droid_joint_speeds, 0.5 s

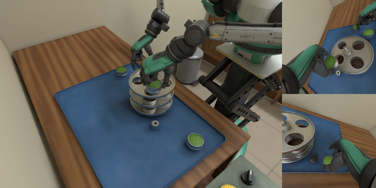R joints 115 67 -118 127 51 -55 91, 490 -173 908, 4 27 -96, 98 -19 -1, 42, tips 15 8 124, 15 85 126, 7 43 74, -10 40 66, -22 39 60. L joints 124 38 -114 97 100 -46 17, 565 61 1006, -1 0 -100, -76 64 1, 30, tips 15 -16 124, 15 -78 125, 6 -45 63, -10 -43 56, -22 -42 51. Torso joints 228. Camera 814 461 1410, -32 -64 -69, -89 45 -1

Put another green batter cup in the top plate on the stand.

[-0.06, 0.08, -0.06, -0.02, -0.07, 0.06, -0.10, 0.56, 0.000, 0.000, 0.000, 0.000, 0.000, 0.000, 0.000, 0.000, 0.000, 0.000, 0.000, 0.000, 0.000, 0.000, 0.000, -0.01, -0.13, -0.02, 0.00, -0.08, 0.04, 0.15, 0.84, 0.000, 0.000, 0.000, 0.000, 0.000, 0.000, 0.000, 0.000, 0.000, 0.000, 0.000, 0.000, 0.000, 0.000, 0.000, -0.001]
